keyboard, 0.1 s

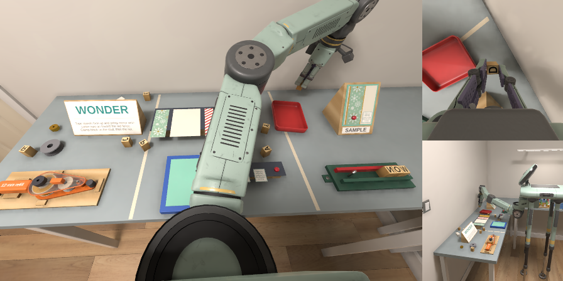R 355 360 578, -4 98 19, 54 -14 83, 24. Base. Head -3 52. Camera 461, 0 79 62, 100 0 0

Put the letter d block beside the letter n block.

> d8 r3 s25 q3 x4
